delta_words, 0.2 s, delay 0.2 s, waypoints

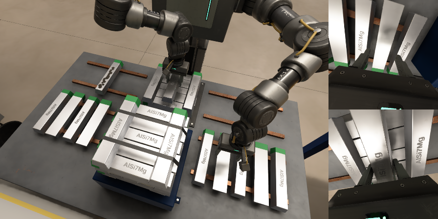R 62 666 614, 0 100 0, -95 0 30, 54. L 257 682 251, 1 100 0, -96 1 28, 70. Base. Camera 788, 2 83 56, 100 -2 0

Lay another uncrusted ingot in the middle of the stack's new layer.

R down 24 away 1 tipaway 0 close 10 L right 1 down 39 away 2 B501500500
